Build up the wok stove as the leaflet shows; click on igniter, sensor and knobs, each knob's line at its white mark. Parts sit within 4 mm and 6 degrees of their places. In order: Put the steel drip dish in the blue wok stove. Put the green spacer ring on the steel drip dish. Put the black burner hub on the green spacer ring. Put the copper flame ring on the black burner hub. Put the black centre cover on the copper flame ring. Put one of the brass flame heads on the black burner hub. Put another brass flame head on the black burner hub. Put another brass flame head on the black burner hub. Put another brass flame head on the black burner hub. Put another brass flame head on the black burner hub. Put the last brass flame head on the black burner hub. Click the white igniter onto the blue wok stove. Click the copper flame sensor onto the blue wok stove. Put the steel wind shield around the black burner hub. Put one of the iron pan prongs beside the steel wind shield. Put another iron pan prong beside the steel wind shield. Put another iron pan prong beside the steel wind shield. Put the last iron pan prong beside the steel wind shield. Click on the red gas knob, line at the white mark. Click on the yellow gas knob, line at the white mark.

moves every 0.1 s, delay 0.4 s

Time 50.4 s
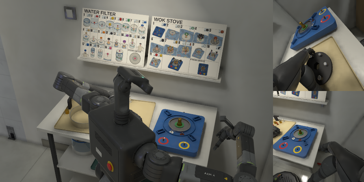C534 R602778549451586509537511592096t515488623i521606624m504606625r487607622l472604602e600742447 L488823631493600500400493501096t515532611i521374611m504374612r487373609l470378587e402734619

Lt500496502r501499499l500509506
Lt500494504r501497498l500510505
Lt500493504
Lt500493503
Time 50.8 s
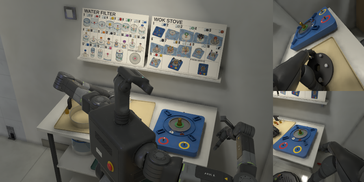C534 R603778549451586509537511592096t515488623i521606624m504606625r487607622l472604602e600742447 L488823631493600500400493501096t515521618i521378614m503378615r487387619l472390599e402734619

Lt500490503
Lt500489502l500501501
Lt500496500i500501500r500498498l500498500
Lt500493502i500506503m501503501r500495497l500482488
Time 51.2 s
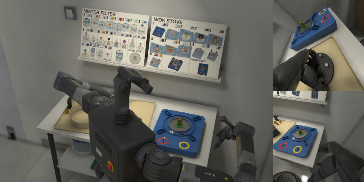C534 R602778549451586509537511592096t515488623i521606624m504606625r487607622l472604602e600742447 L488823631493600500400493501096t515515622i521377613m503376613r488387618l472403606e402734619

Lt500479503i500512505m501507502
Lt501464502i500516507m500510503r500498499
Lr500501500
Lt501468501i499515505r500502501
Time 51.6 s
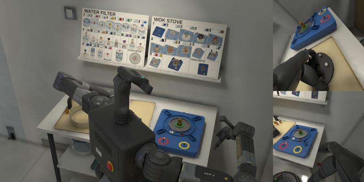C534 R602778549451587509537511592096t515488623i521606624m504606625r487607622l472604602e600742447 L488823631493600500400493501096t515506624i521377613m503376613r487386617l472402606e402734619

Lt501470501i499516506r500502501
Lm501509503
Lr500500499
hold
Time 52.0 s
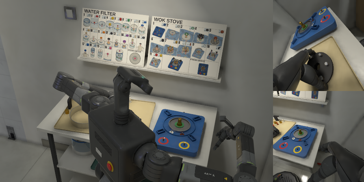C534 R602778549451587509537511592096t515488623i521606624m504606625r487607622l472604602e600742447 L488823631493600500400493501096t515502625i521380615m504378614r487382615l472388597e402734619

L501498500i499516506r500501500
L502492500
L503484500
L510476499500502500500r500502501
L519471497500503500500
L531471496500505500500
